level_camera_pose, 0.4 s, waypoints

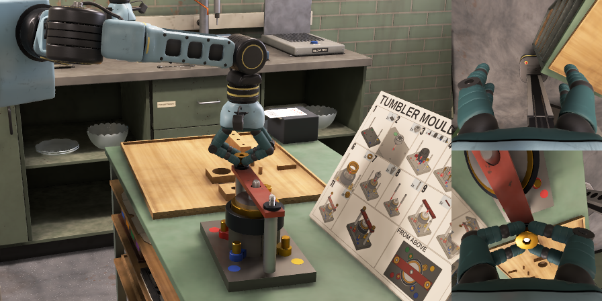R 35 436 1177, 0 100 0, -99 0 12, 3, tips 19 -9 107, 19 10 107, -19 9 107, -19 -9 107. L -295 329 1837, 0 100 0, 68 0 -73, 112, tips 19 66 131, 19 -66 131, -19 -66 131, -19 66 131. Base. Camera 576, 0 32 95, 100 -1 0
R509609544500600500401500512003t500500500i500500500m500500500r500500500 L426582709500600500568500427112t500500500i500500500m500500500r500500500 B500500500

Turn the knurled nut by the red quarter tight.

R508609544500600500467500594000t500506496i500491493m500491493r500510493
